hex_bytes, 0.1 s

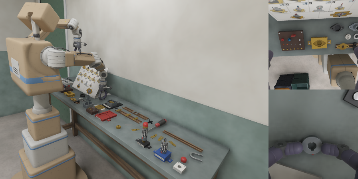R -240 567 1346, 0 100 0, -36 0 -93, 25, tips 0 -23 129, 0 19 130. L -501 242 1504, 0 100 0, 72 0 -70, 126, tips 0 75 146, 0 -74 147. Base. Camera 569, 2 32 95, 100 -7 0

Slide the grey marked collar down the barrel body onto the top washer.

800800800800800800EBD8008207EE8007CE7E7800800800800800800000800800800800800800800800800
